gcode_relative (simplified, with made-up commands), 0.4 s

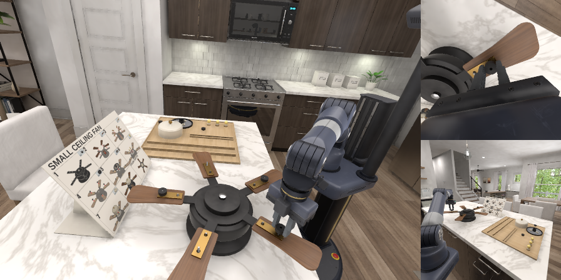R 632 319 150, 1 0 -100, -24 97 0, 26. Base. Camera 992 588 614, -37 -80 -47, -92 39 7

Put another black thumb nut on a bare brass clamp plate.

G91 G1 X0.0 Y0.2 Z-7.3 A-0.1 B0.2 C-4.8 S15.9
